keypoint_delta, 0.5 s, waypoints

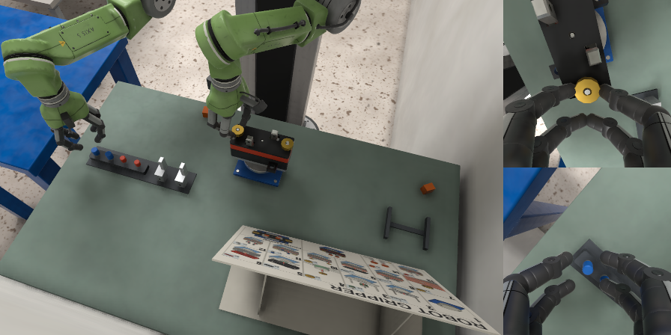R -416 723 485, 0 100 0, 88 0 47, 29, tips 19 -23 146, 18 22 146, -18 22 147, -18 -23 147. L -51 672 482, 0 100 0, -57 0 -82, 23, tips 18 19 146, 18 -19 146, -18 -6 142, -18 6 142. Base. Camera 1603, 0 88 48, 100 1 0

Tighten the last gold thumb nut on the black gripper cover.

R500500500496500497504500501t500500500i500500500m500500500r500500500 L518500507498499539504499459t500489496i500516494m500505498r500495498 B500500500
